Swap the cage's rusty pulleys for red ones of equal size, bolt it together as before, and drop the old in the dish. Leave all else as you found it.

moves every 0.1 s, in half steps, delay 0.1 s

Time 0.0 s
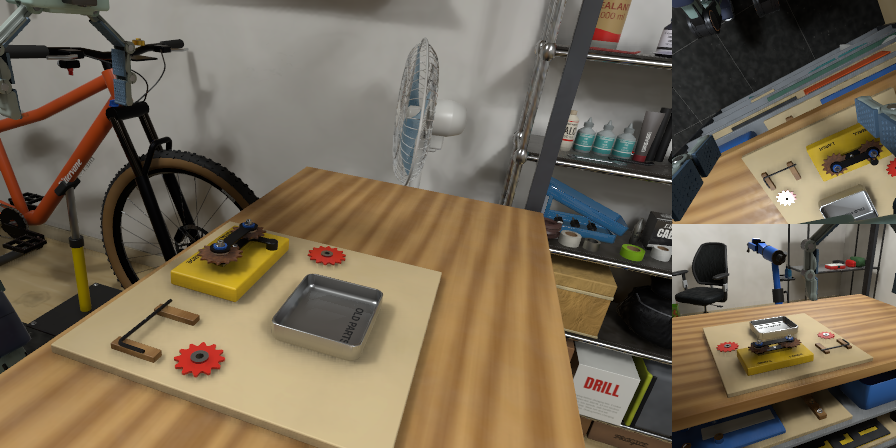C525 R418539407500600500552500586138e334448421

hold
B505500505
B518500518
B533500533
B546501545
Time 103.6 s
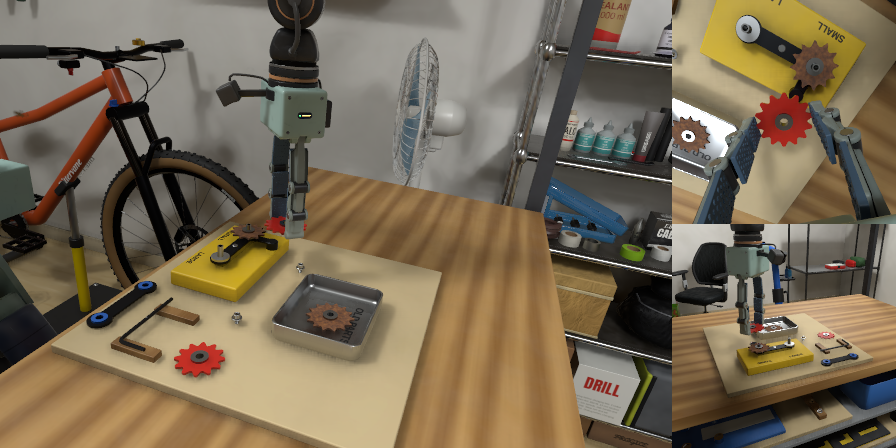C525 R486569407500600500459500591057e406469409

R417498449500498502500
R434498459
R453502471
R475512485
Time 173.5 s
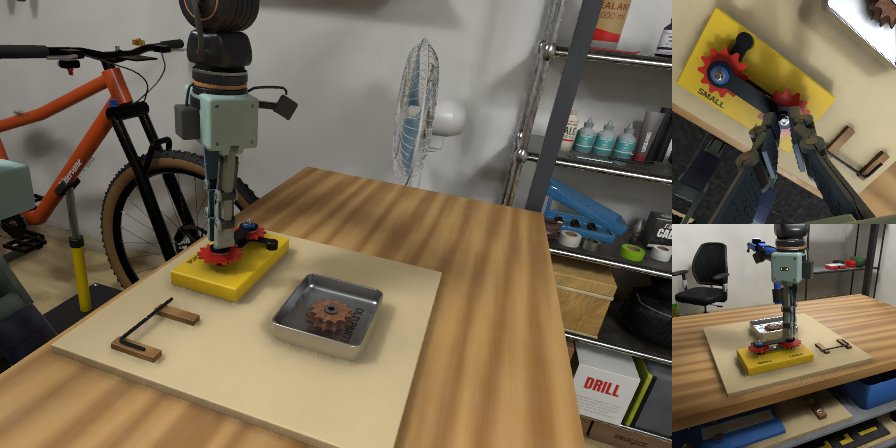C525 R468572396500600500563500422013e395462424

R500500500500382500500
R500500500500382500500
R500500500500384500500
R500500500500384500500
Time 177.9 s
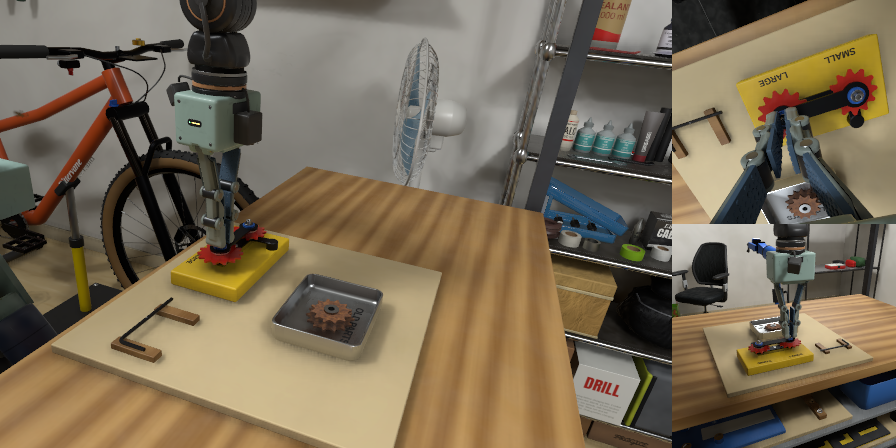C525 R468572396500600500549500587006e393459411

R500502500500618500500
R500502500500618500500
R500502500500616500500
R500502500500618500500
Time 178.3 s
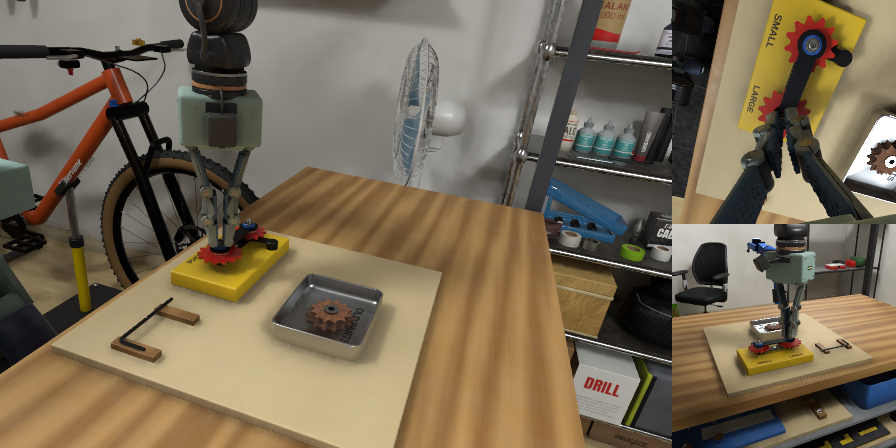C525 R468572396500600500599500517006e394460416

R500502500500620500500e506508535
R500502500500618500500
R500502500498616500500
R500502500500618500500
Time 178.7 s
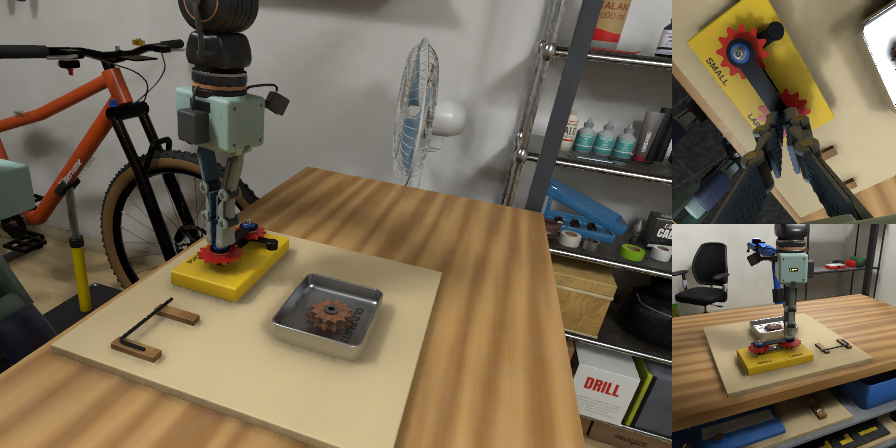C525 R468572396500600500566500425006e395462425

R500502500500612500500
R500502500500594500500
R500502500500568500500
R500502500500534500500
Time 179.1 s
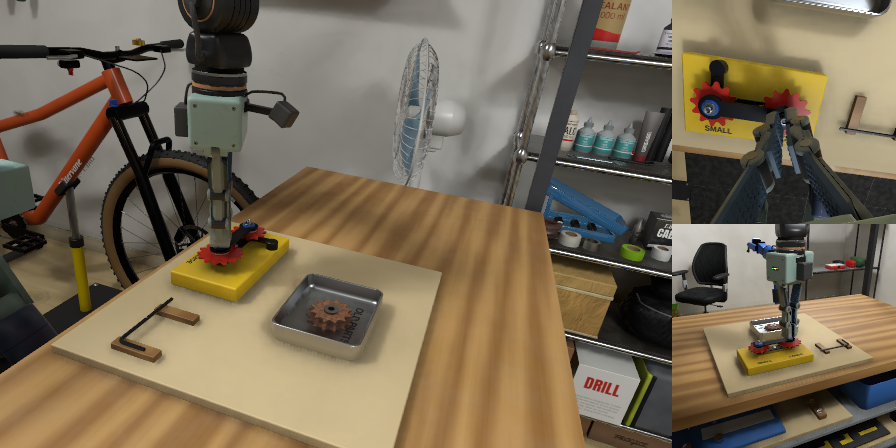C525 R468572396500600500496500400006e397464430

R500502500498510500500
hold
R500502500500500500500
R500502500500496500510
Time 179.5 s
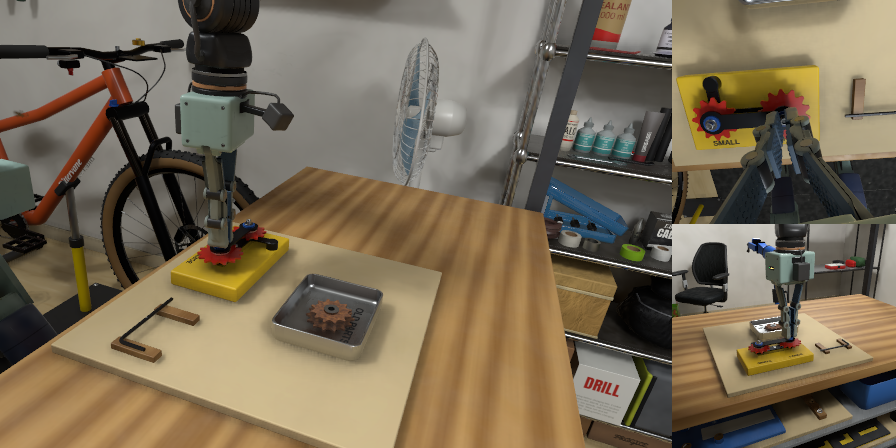C525 R468572396500600500486500401006e397464431

R500500500500474500507
R500498500500448500500
R500500498500416500500
R500498500500392500500
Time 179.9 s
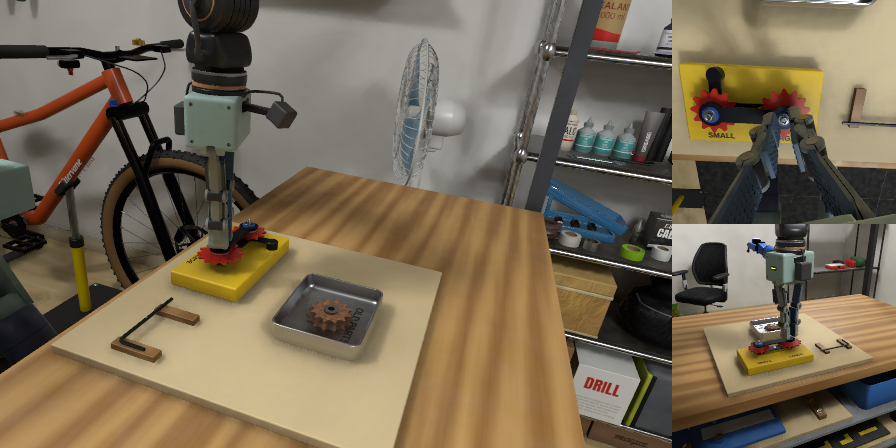C525 R468572396500600500505500400013e396463429

R500498500500386500500
R500500500500384500500
R500500500500382500500
R500500500500382500500
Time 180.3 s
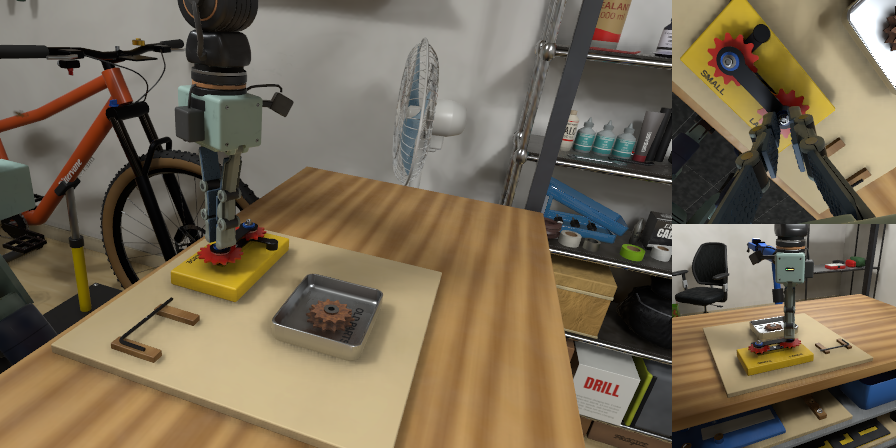C525 R468572396500600500578500438013e395461422

R500500500500382500500
R500500500500382500500
R500500500500382500500
R500500500500384502500
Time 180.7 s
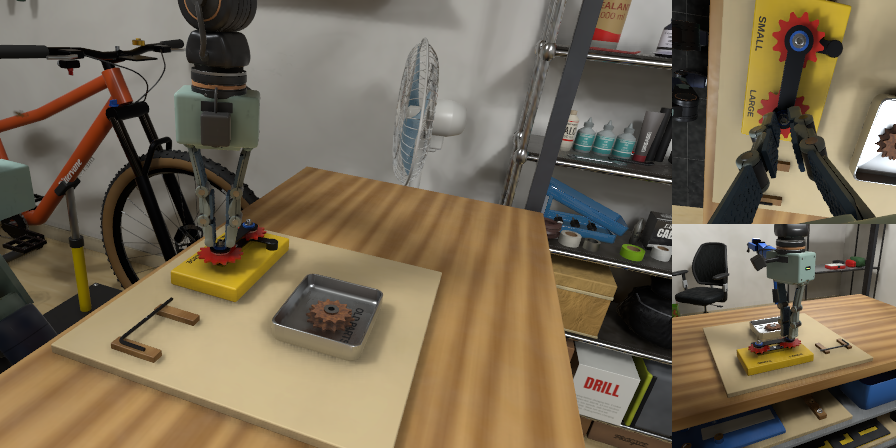C525 R468572396500600500594500533013e393460415

R500500500500382502500
R500500500500384500500
R500500500500382500500
R500500500500382500500
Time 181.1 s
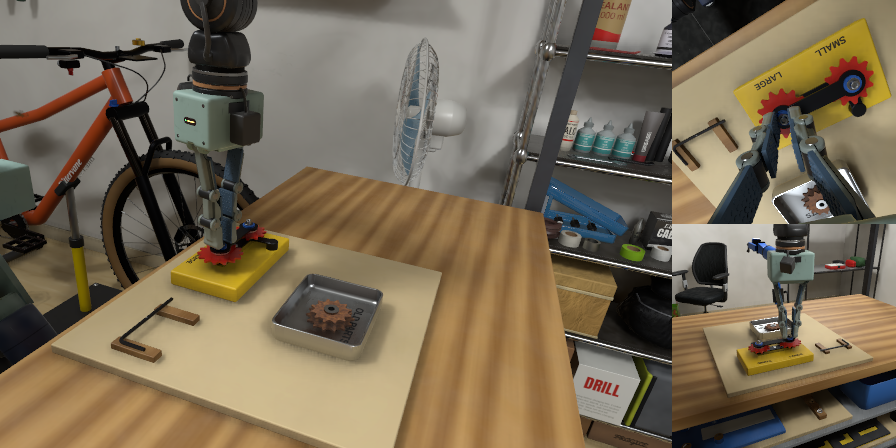C525 R468572396500600500533500595013e392459409

R500500500500384500500
R500500500500384500500
R500500500500382500500
R500500500500382500500e499500486
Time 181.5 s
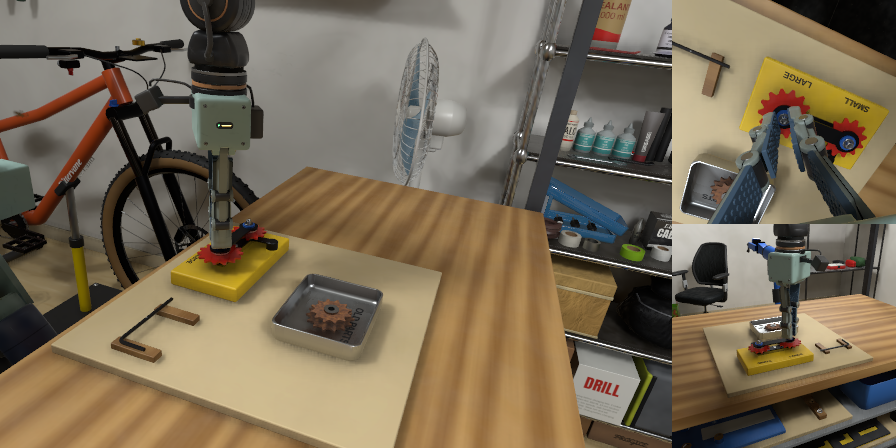C525 R468572396500600500457500590013e392459406

R500500500500382502500
R500500500500384502500
R500500500500384500500
R500500500500384500500
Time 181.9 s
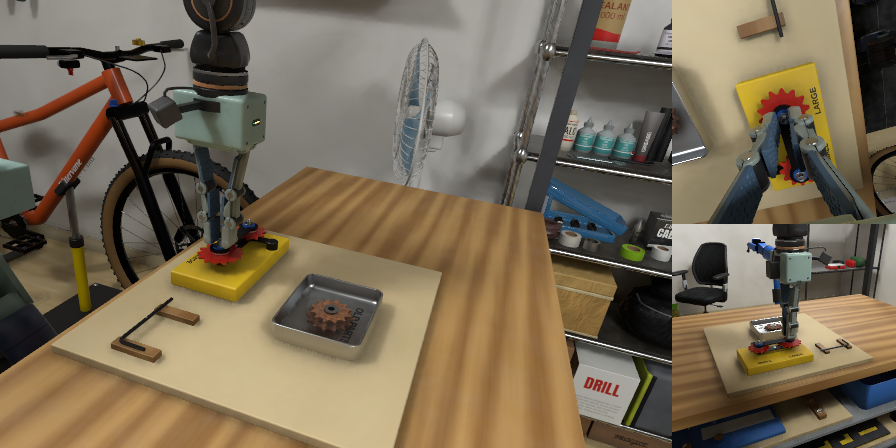C525 R468572396499600500401499511013e391459400

R500502500500382500500
R500502500500382500500
R500500500500382500500
R500500500500388500500
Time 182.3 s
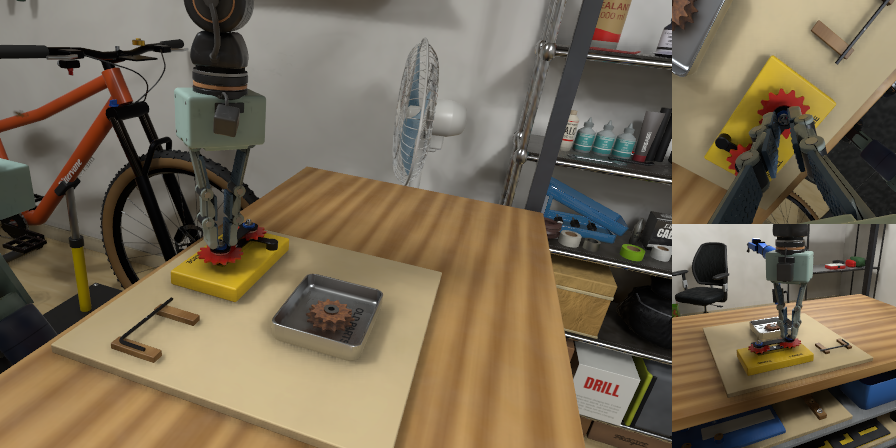C525 R468572396500600500422500437013e391460396

R500502500500408500500
R500502500500432500487
R500502500500464500500
R500502500500492500500
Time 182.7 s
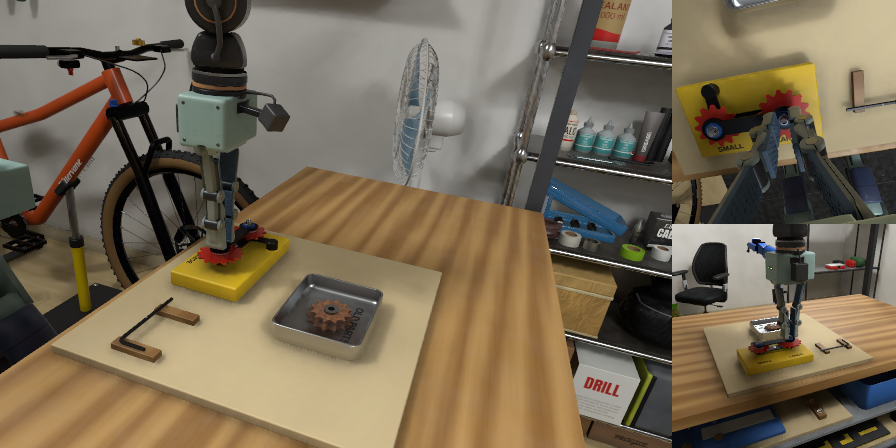C525 R468572396500600500481500402012e390461392

R500502500500522500500
R500502500500548500500
R500502500500578500500
R500502500500600500500
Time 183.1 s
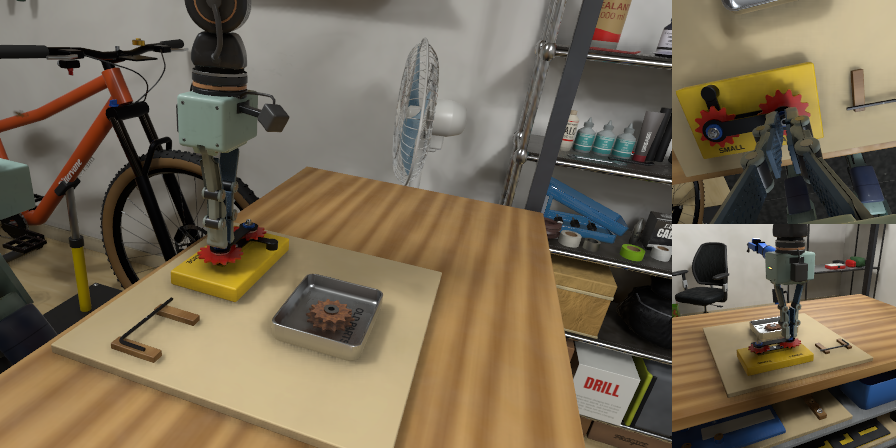C525 R468572396500600500469500405006e390461392

R500500500500608500500
R500500500500612498500
R500500500500610498500
R500500500500610500500
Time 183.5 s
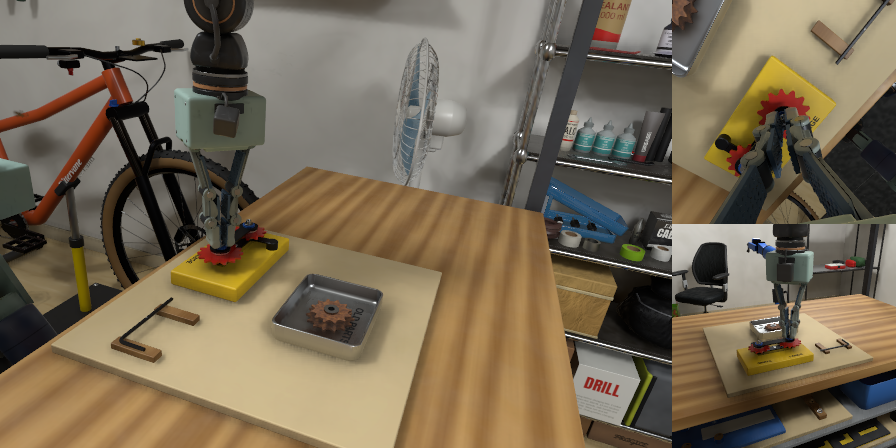C525 R468572396500600500410500456006e391460397

R500500500500610500500
R500500500500610500500
R500500500500610500500
R500500500500610500500
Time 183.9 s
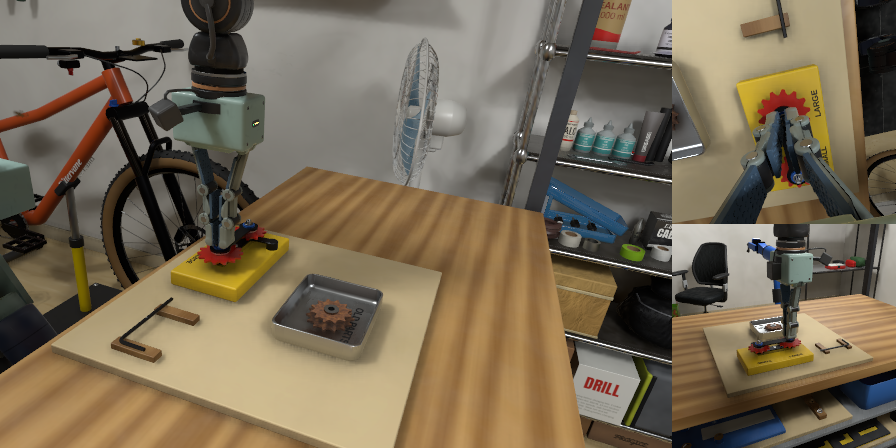C525 R468572396500600500407500538006e391459402

R500500500500612500500
R502500500500610500500
R502500500500610500500
R502500500500610498500
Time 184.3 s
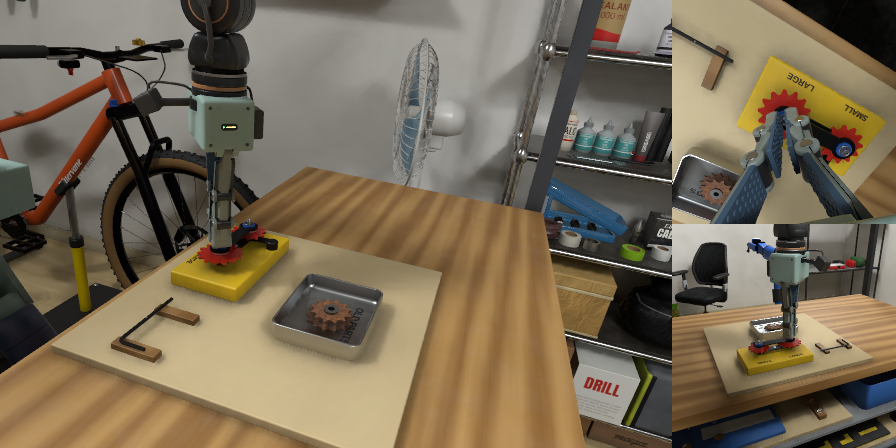C525 R468572396500600500467500594006e392459406

R502500500500610498500e503500530
R502500500500612500500
R502500500498612500500
R500500500498608498500
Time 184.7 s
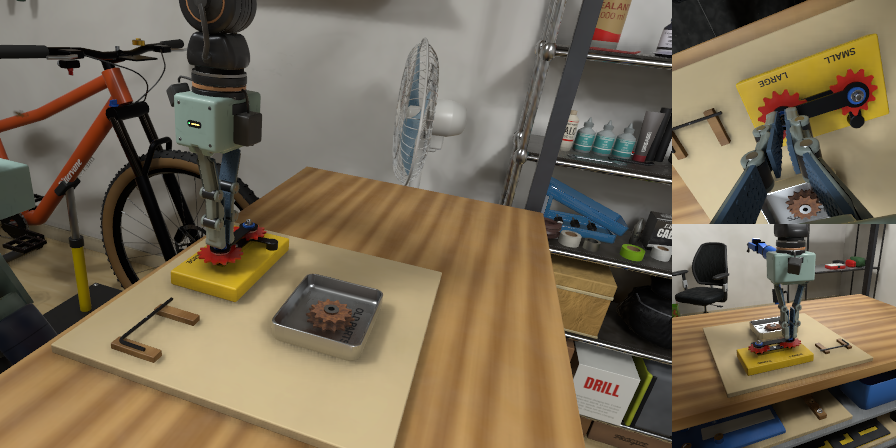C525 R468572396499600500549500587006e393459412

R500500500500610498500
R500500498500610500500
R500502498500610500500
R500502498500610500500
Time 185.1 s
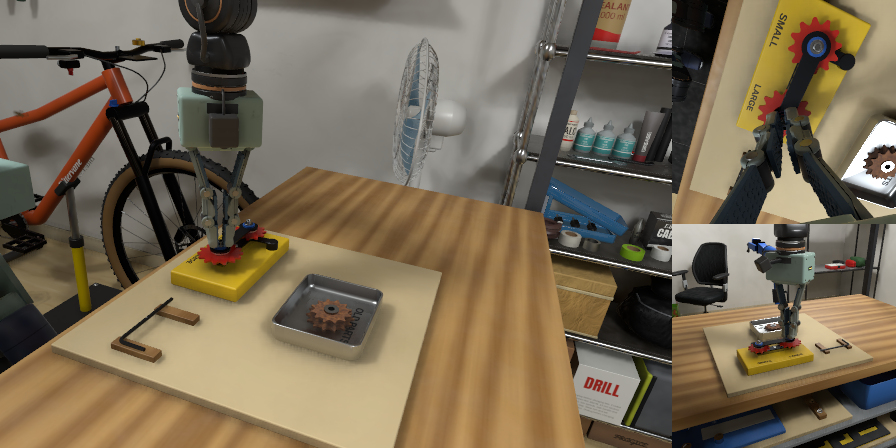C525 R468572396500600500599500512006e394460418

R500502498500610500500
R500502500500610500500
R500502500500612500500
R500502500500608500500
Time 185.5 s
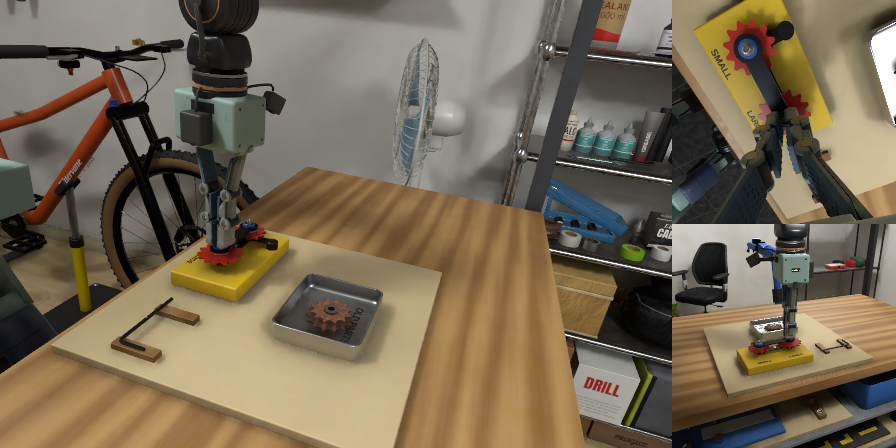C525 R468572396500600500582500442006e395461422

R500502500498588500500
R500502500498562500500
R500500500500532500500
R500500500500510500500
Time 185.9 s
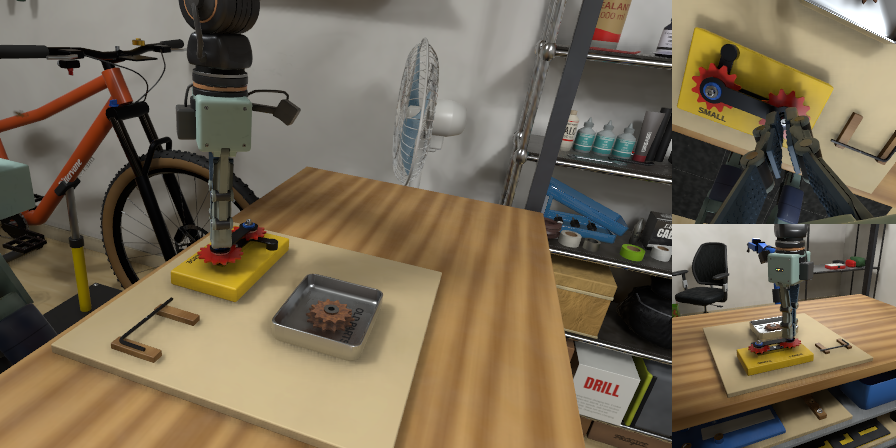C525 R468572396500600500526500403006e396463427

hold
hold
R500500500500500500510
R500500500500500500508
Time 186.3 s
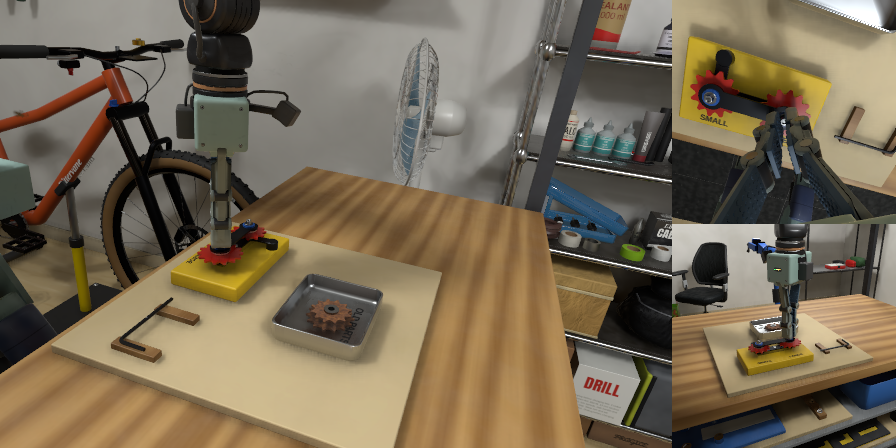C525 R468572396500600500525500403006e396463427

hold
R500502500
R500492500500498500500
R498476498500496500500
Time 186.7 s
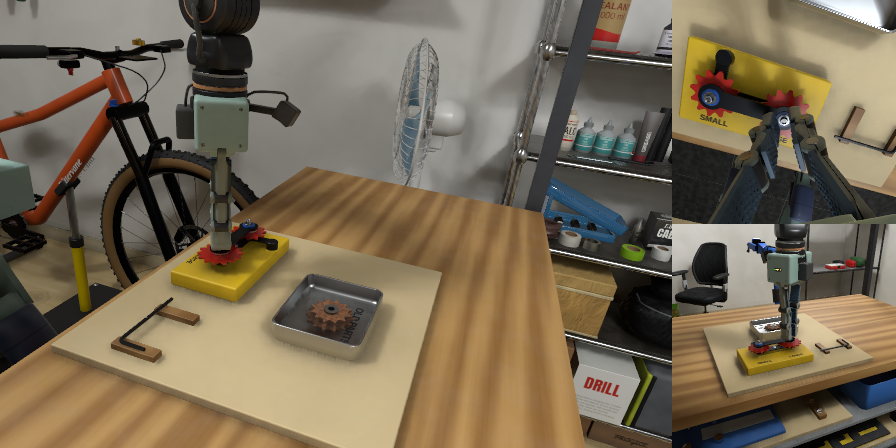C525 R468572396500600500525500403014e396463427

R497468488500480500500
R495476473500454500500
R494488461500432500508
R493494453500416500500
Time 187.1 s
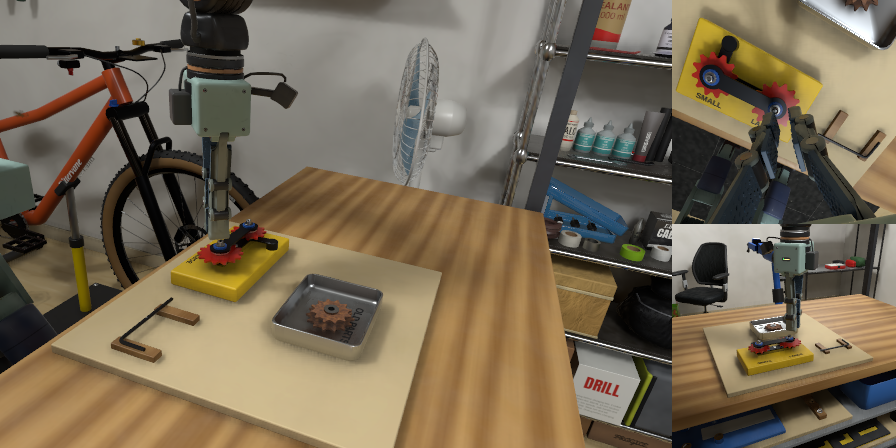C525 R467567392500600500547500412014e394461425

R495498451500406500500
R497500453500402500500
R498500458500402500500
R500500462500402500500
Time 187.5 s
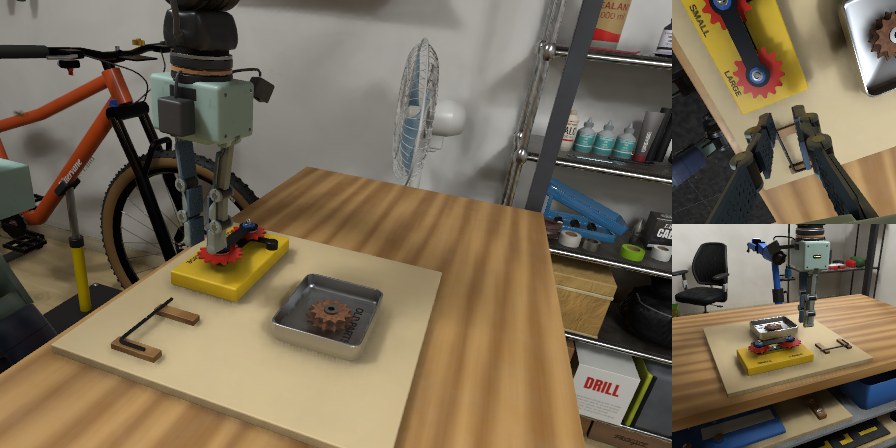C525 R466566381500600500596500473022e394460414

R502502466500402500500
R501506468498402500500
R501510474498402500500
R500512478500404500500
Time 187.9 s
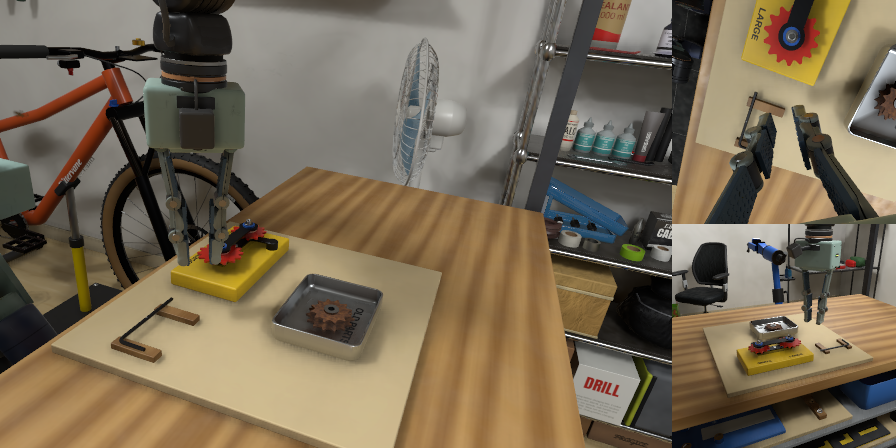C525 R467567374500600500593500537022e394460409

R496512479500404502500
R494512483500404500500
R491514487500402500500
R487514489500404500500e493498485
